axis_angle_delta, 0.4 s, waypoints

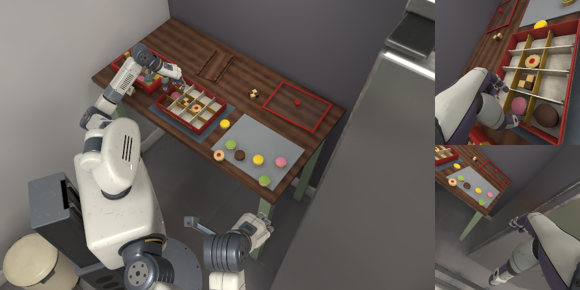R 320 -230 336, 0 0 -100, 82 57 0, 96, tips 15 -12 123, 21 106 124, 4 106 125, -13 107 122, -28 104 102. L 330 566 63, 0 0 -100, -98 22 0, 32, tips 15 -14 125, 15 -79 126, 7 -44 69, -10 -41 60, -22 -40 55. Base. Camera 166 -507 1238, 17 52 -83, 94 -33 -1

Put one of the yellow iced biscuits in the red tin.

right position: 0.0 0.0 0.1
left position: 0.0 0.0 0.0; gripper: 3.1; thumb: 0.0 0.0 0.0; index: 0.0 0.0 0.0; middle: 0.0 0.0 0.5; ring: 0.0 0.1 0.5; little: 0.1 0.1 0.4
base: 0.0 0.0 0.0
